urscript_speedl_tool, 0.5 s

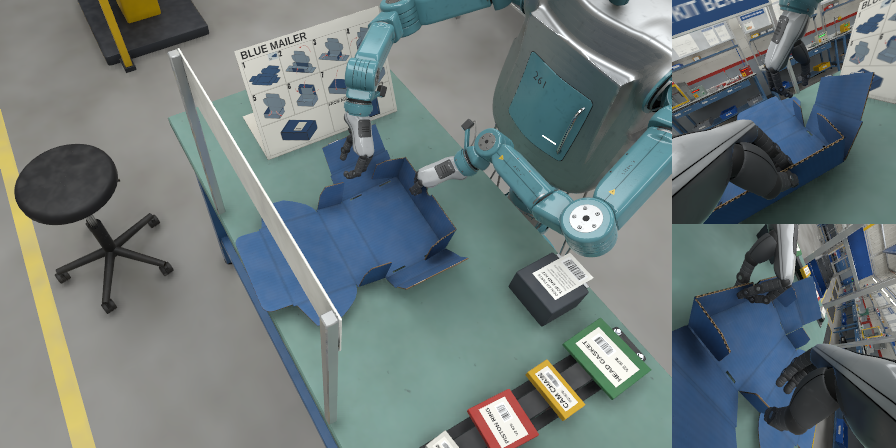R 32 995 852, -41 91 1, 35 17 -92, 31, tips 15 24 124, 21 70 126, 4 70 125. L 213 1050 827, -21 94 28, 90 8 43, 0, tips 15 -38 124, 21 -49 125, 4 -51 124. Base. Camera 1135, 0 83 56, 100 0 0

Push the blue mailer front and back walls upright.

speedl(in_tool([0.000, 0.000, 0.000, 0.00, 0.00, 0.00]), a=5) # right
rq_move(172) # right
set_thumb([0.000, 0.000, 0.000]) # right
set_index([0.000, 0.000, 0.000]) # right
set_middle([0.000, 0.000, 0.000]) # right
speedl(in_tool([-0.014, 0.014, 0.058, -0.25, -0.01, -0.18]), a=5) # left
rq_move(255) # left
set_thumb([0.000, 0.000, 0.000]) # left
set_index([0.000, 0.000, 0.000]) # left
set_middle([0.000, 0.000, 0.000]) # left
set_base([0.000, 0.000, 0.000])
